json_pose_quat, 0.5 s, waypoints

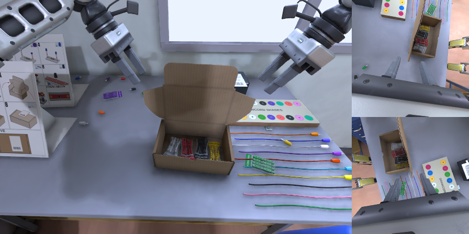R 502 -218 243, 4 47 -88, 100 -7 1, 50. L 531 128 243, -3 -48 -88, -100 8 0, 50. Base. Head 2 43. Camera 123 4 464, 73 3 -68, 4 -100 0
{"right": {"position": [0.502, -0.218, 0.243], "rotation": [0.164, -0.710, -0.660, -0.183], "gripper": 0.050}, "left": {"position": [0.531, 0.128, 0.243], "rotation": [0.180, 0.658, -0.711, 0.169], "gripper": 0.050}, "base": [0.000, 0.000, 0.000], "head": [0.044, 0.752]}

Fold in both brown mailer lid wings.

{"right": {"position": [0.506, -0.186, 0.191], "rotation": [0.121, -0.721, -0.669, -0.133]}, "left": {"position": [0.528, 0.096, 0.189], "rotation": [0.129, 0.668, -0.722, 0.124]}}
